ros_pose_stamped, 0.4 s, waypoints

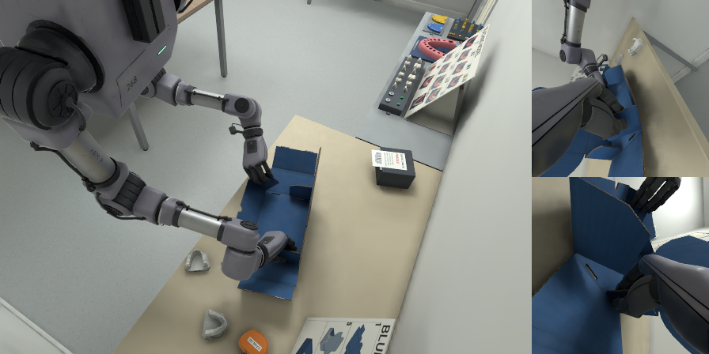R 426 -82 22, 54 9 -84, -5 100 7, 0, tips 13 39 124, 21 51 124, 5 52 125, -11 52 122, -29 53 109. L 290 133 71, 46 -12 -88, -6 98 -17, 0, tips 15 -42 123, 21 -53 125, 5 -53 125, -11 -53 122, -29 -51 110. Base. Camera 479 -512 944, -16 59 -79, 96 29 3
right_pose: {position: {x: 0.4264, y: -0.0822, z: 0.0218}, orientation: {x: -0.016, y: 0.959, z: 0.041, w: 0.280}}
right_gripper: {position: 0.0000}
right_thumb: {thumb_x: 0.0133, thumb_y: 0.0386, thumb_z: 0.1240}
right_index: {index_x: 0.0208, index_y: 0.0512, index_z: 0.1244}
right_middle: {middle_x: 0.0050, middle_y: 0.0515, middle_z: 0.1248}
right_ring: {ring_x: -0.0112, ring_y: 0.0523, ring_z: 0.1216}
right_little: {little_x: -0.0292, little_y: 0.0525, little_z: 0.1092}
left_pose: {position: {x: 0.2901, y: 0.1327, z: 0.0711}, orientation: {x: -0.048, y: 0.968, z: -0.074, w: 0.235}}
left_gripper: {position: 0.0000}
left_thumb: {thumb_x: 0.0148, thumb_y: -0.0417, thumb_z: 0.1235}
left_index: {index_x: 0.0209, index_y: -0.0531, index_z: 0.1251}
left_middle: {middle_x: 0.0050, middle_y: -0.0532, middle_z: 0.1246}
left_ring: {ring_x: -0.0113, ring_y: -0.0533, ring_z: 0.1216}
left_little: {little_x: -0.0290, little_y: -0.0514, little_z: 0.1096}
base: {forward: 0.0000, left: 0.0000, turn_left: 0.000}

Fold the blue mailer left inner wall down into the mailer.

right_pose: {position: {x: 0.4245, y: -0.0831, z: 0.0176}, orientation: {x: -0.015, y: 0.960, z: 0.041, w: 0.276}}
right_thumb: {thumb_x: 0.0196, thumb_y: 0.0587, thumb_z: 0.1159}
right_index: {index_x: 0.0198, index_y: 0.0432, index_z: 0.1210}
right_middle: {middle_x: 0.0050, middle_y: 0.0453, middle_z: 0.1219}
right_ring: {ring_x: -0.0112, ring_y: 0.0513, ring_z: 0.1216}
right_little: {little_x: -0.0302, little_y: 0.0525, little_z: 0.1092}
left_pose: {position: {x: 0.2990, y: 0.1337, z: 0.0629}, orientation: {x: -0.042, y: 0.984, z: -0.083, w: 0.150}}
left_thumb: {thumb_x: 0.0217, thumb_y: -0.0807, thumb_z: 0.0995}
left_index: {index_x: 0.0189, index_y: -0.0289, index_z: 0.1120}
left_middle: {middle_x: 0.0050, middle_y: -0.0412, middle_z: 0.1186}
left_ring: {ring_x: -0.0103, ring_y: -0.0463, ring_z: 0.1187}
left_little: {little_x: -0.0291, little_y: -0.0499, little_z: 0.1092}
base: {forward: 0.0001, left: -0.0002, turn_left: 0.000}
